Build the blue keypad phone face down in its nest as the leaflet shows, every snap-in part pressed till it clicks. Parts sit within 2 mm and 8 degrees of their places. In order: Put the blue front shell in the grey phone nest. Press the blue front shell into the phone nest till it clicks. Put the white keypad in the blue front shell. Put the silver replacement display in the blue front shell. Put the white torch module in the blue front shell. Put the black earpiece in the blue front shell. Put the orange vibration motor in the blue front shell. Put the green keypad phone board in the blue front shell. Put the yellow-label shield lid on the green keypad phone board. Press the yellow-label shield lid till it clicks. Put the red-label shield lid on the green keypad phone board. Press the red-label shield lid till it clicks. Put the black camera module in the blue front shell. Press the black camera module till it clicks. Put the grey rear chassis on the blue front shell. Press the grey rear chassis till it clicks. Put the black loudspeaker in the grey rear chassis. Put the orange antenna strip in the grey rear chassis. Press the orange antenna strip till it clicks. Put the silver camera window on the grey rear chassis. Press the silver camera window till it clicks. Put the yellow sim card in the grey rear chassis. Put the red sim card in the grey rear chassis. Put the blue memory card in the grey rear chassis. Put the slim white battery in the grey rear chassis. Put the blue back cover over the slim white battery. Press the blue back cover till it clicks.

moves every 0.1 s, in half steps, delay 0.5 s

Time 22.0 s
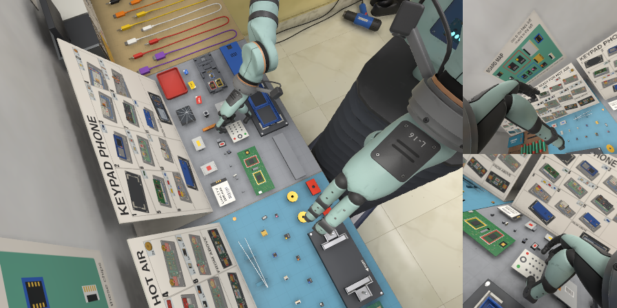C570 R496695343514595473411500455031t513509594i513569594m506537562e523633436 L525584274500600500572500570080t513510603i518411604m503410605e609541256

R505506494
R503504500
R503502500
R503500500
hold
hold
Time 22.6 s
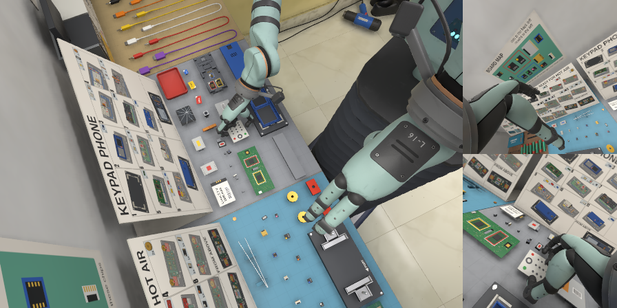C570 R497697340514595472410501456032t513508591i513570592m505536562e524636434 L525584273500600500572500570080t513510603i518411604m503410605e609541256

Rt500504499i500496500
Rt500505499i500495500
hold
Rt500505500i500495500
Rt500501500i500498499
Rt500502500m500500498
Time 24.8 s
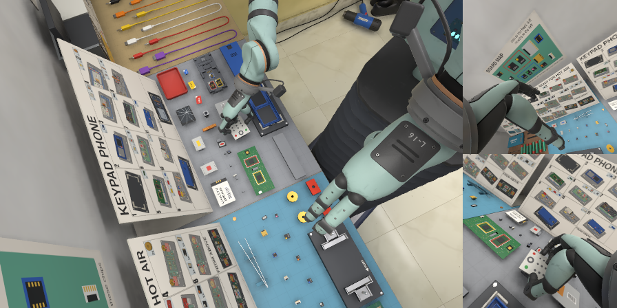C570 R498693341516595474415500447026t513513591i513566592m505537558e522632435 L525584274500600500572500570080t513510603i518411604m503410605e609541256

R507496504499470499500
R509496502499470499500
R510494504500470500500
R510494504500470500500
R510496504501470499500
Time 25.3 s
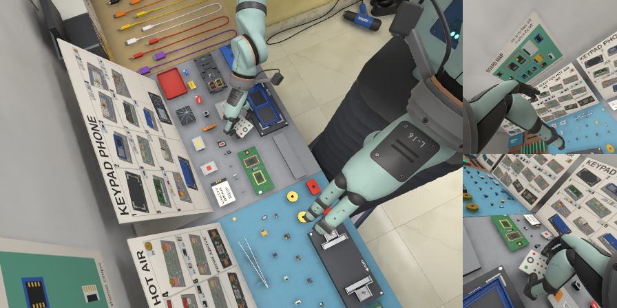C570 R500692342523595480434500424026t513512591i513565591m505537558e514620435 L525584274500600500572500570080t513510603i518411604m503410605e609541256

R509496505501470499500
R507496504500472500500
R507496504501472501500
R511496502501468501500
R513496504500468500500
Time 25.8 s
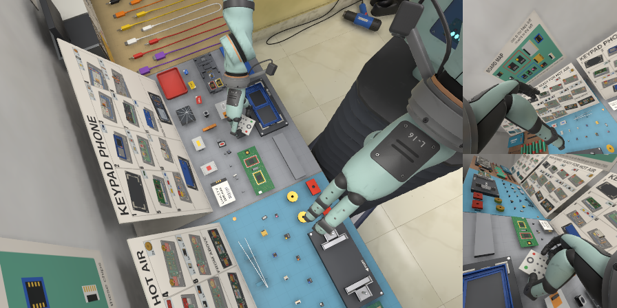C570 R502691343528595487459500409026t513512591i514565591m505537558e506608430 L525584274500600500572500570080t513510603i518411604m503410605e610541256

R511496502499470499500
R511496502499470499500
R510496504500470500500
R509496502500470500500
R509498502500470500500
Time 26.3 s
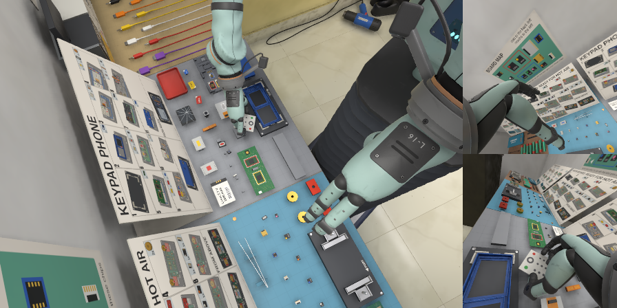C570 R503691344530595496486500401026t513512591i514565591m505537558e501602424 L525584273500600500572500570080t513510603i518411604m503410605e610541256

R510498504501470501500
R510496504501470501500
R510496504500470500500e490506478
R509496502500470500500
R509496502500470500500
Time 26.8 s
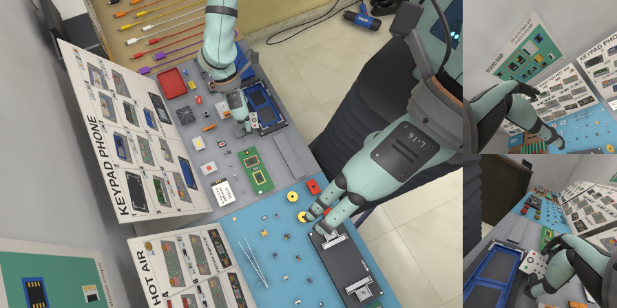C570 R505691346531595504515499401026t513512591i514565591m505537558e502607424 L525584273500600500572500570080t513510603i518411604m503410605e610541256

R510496504500470500500
R510496504501470501500
R510498504501470501500
R510498504500470500500
R510496504500470500500
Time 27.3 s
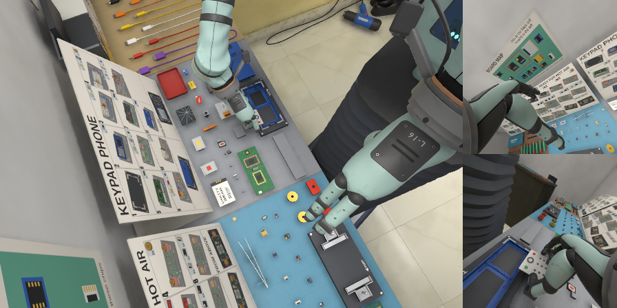C570 R507691347528595513542499409026t513512591i514565591m505537558e500610419 L525584274500600500572500570080t513510603i518411604m503410605e610541256

R510496504501470501500
R510496504501470501500
R510498504501472499500
R510498504500470500500
R511496502500470500500
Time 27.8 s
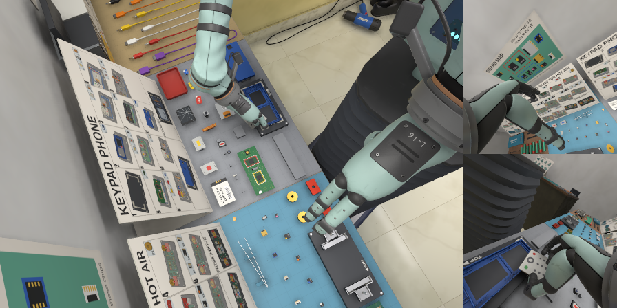C570 R509691348523595520567499426026t513512591i514565591m505537558e499612415 L525584274500600500572500570080t513510603i518411604m503410605e610541256

R512496505500470500500
R510496504500470500500
R510496504501470501500
R510498504501470501500
R512498505500470500500
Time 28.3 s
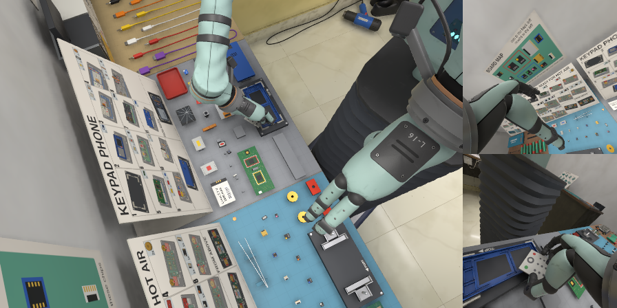C570 R511691349516595526585500448026t513512591i514565591m505537558e497614409 L525584273500600500572500570080t513510603i518411604m503410605e610541256

R512498505500470500500
R510496504500472500500
R507496501500482500500
R504498501
R503498500501500501500
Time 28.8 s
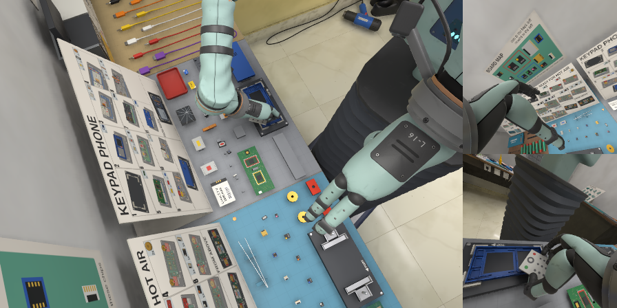C570 R513691351508595530597500474026t513512591i514565591m505537558e496615404 L525584273500600500572500570080t513510603i518411604m503410605e610541256

hold
R503496500
hold
hold
hold
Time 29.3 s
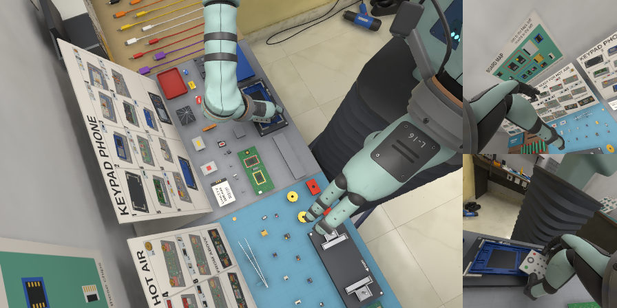C570 R514692351503595531600500491026t513512591i514565591m505537558e496616400 L525584273500600500572500570080t513510603i518411604m503410605e610541256

hold
R506496500
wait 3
R504498501500488500500
R507498504500474500500
R509498505500470500500
R512500505500470500500
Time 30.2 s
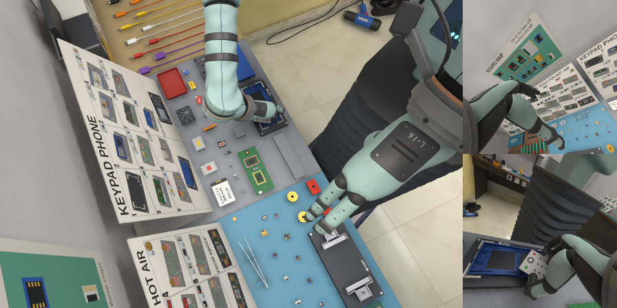C570 R514691351503595531600500490026t513512591i514565591m505537558e496616400 L525584274500600500572500570080t513510603i518411604m503410605e610541256

R512500505500470500500
R512500505500470500500
R510502507500470500500
R510504504500470500500
R509506502501476501500
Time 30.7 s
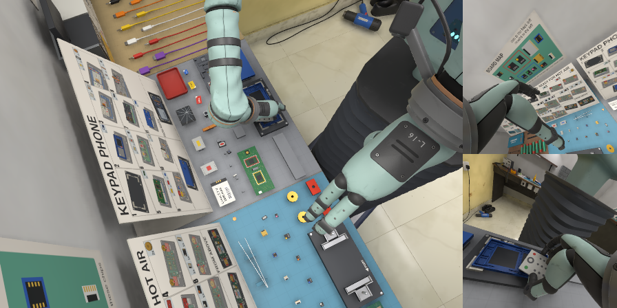C570 R515692352498595531600500508026t513512591i514565591m505537558e496616398 L525584273500600500572500570080t513510603i518411604m503410605e610541256

R507506504501484501500
R506504503
hold
hold
R503496500
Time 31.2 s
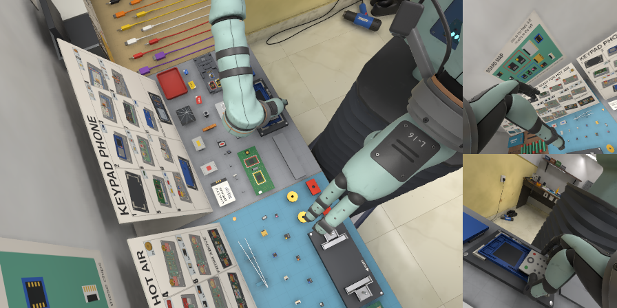C570 R517693353490595529593499536026t513512591i514565591m505537558e496618393 L525584274500600500572500570080t513510603i518411604m503410605e609541256

R503496500501498501500
R501498499507498504500
R501500499515498508500
R504500498517498508500
R503500500517496508500
R503500500
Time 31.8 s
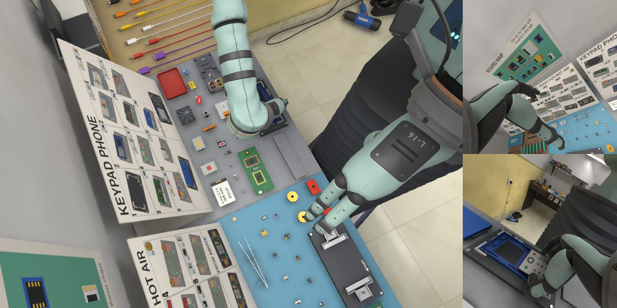C570 R518695354488595528591499541026t513512591i514565591m505537558e496619392 L525584274500600500572500570080t513510603i518411604m503410605e609541256

R503500500i500498500
Rt500501500i500499500
Rt500499500i500501500
Rt499498500
Rt500497500i500503500
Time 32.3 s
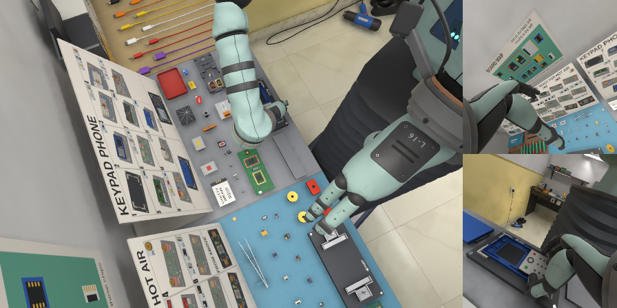C570 R517695354482590540590499543026t513512591i514565591m505537558e496619385 L525584273500600500572500570080t513510603i518411604m503410605e609541256

Rt500497501i500504501m500500502
Ri499503501m500500503
hold
Rt499498501
R504494496
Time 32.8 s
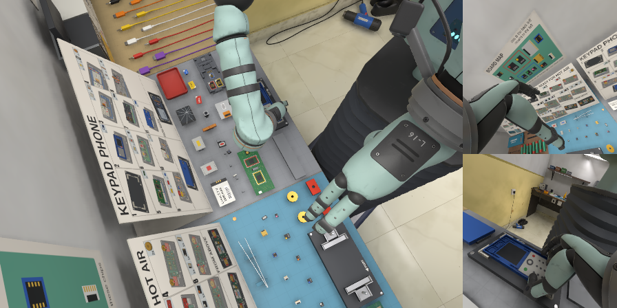C570 R517695354481590540590499543027t513511591i514566591m505537558e496620384 L525584274500600500572500570080t513510603i518411604m503410605e609541256

R507488490
R509488487t500499500
R509490487m500500501
Rt500500499
R504496498m500500501
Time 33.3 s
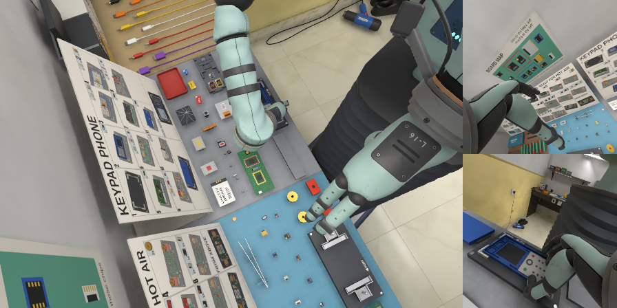C570 R517695354481590540590499543031t513509592i513570592m505537560e496620384 L525584274500600500572500570080t513510603i518411604m503410605e609541256

Rm500500501
hold
R500496500500502500500t500499501i500501501
R493492502500512500500
R485488502497526500500
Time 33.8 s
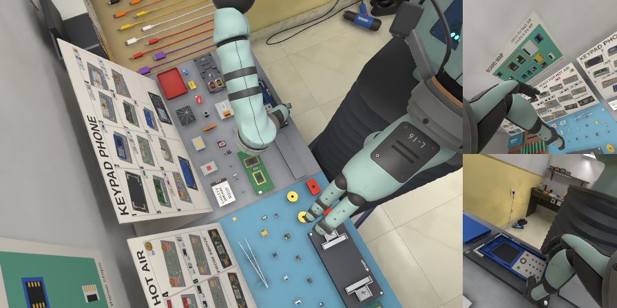C570 R519694351481590540590499543032t513508592i513570592m505537561e496619382 L525584273500600500572500570080t513510603i518411604m503410605e609541256

R473490506497540500500
R464494507496550499500
R461496508494558500500
R459496509494562500500
R457496509493562502500
R457498509493562502500
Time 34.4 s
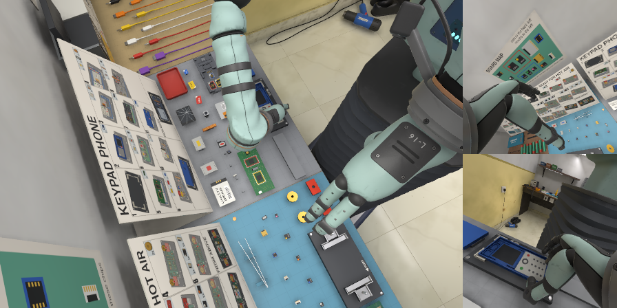C570 R516692351487590541595500530033t513507592i513571593m505536562e495618384 L525584273500600500572500570080t513510603i518411604m503410605e609541256

R458498510494564503500
R457496512494564503500e505484548
R457496512494564503500
R458498510496564504500
R459500509495564506500
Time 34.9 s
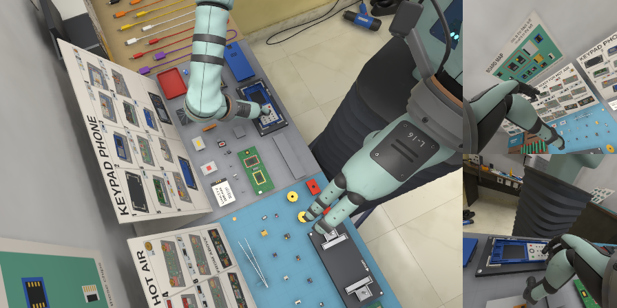C570 R505692353510592538597500474033t513507592i513571593m505536562e495615398 L525584274500600500572500570080t513510603i518411604m503410605e610541256

R462504509495560506500
R473510508496544504500
R487514505499526501500
R496510502500512503500
hold
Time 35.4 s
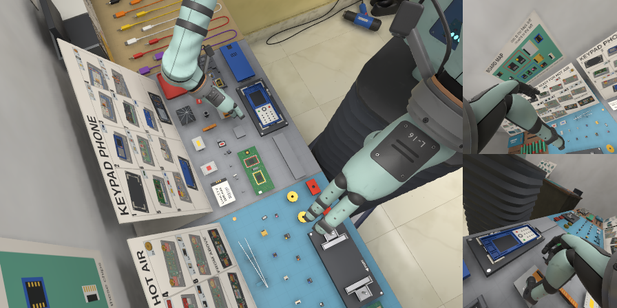C570 R492692356526594522563500423034t513507592i513571593m505536562e497611411 L525584274500600500572500570080t513510603i518411604m503410605e610541256

hold
hold
R513502504500498500500
R522508506
R516508503
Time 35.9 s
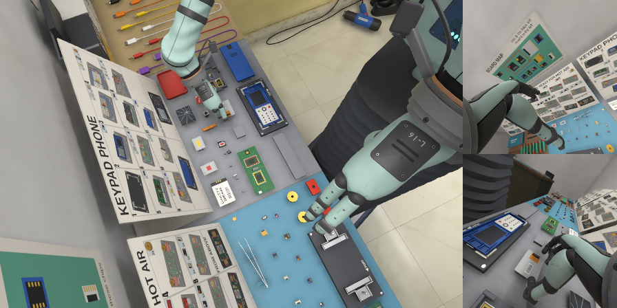C570 R487695357528595512538500407034t513507592i513571593m505536562e500612418 L525584274500600500572500570080t513510603i518411604m503410605e610541256

R507506501
R503504500
R503502500
hold
hold
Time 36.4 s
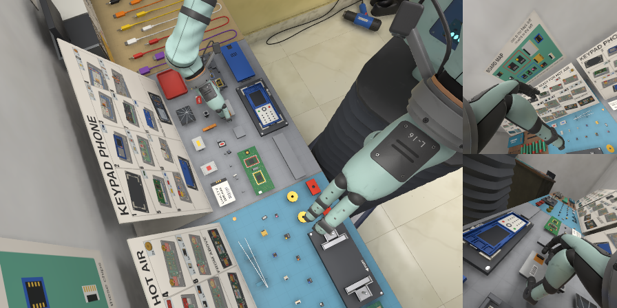C570 R489697358528595512539500408034t513507592i513571593m505536562e500612419 L525584274500600500572500570080t513510603i518411604m503410605e610541256

Rt500503498i500498498
Rt500506498i500496498
Ri500496498
Rt500499500i500501500
Rt500501500i500498500m500500499
Rm500500497
Rt500504499i500496499
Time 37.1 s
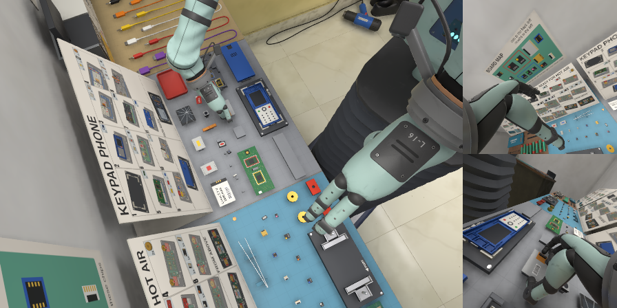C570 R489698358528595512539500408033t513508592i513570593m505536562e501613418 L525584274500600500572500570080t513510603i518411604m503410605e610541256

Rt500504499m500500497
Rm500500497
Ri501495499
Rm500500498
R503496500
R503488500
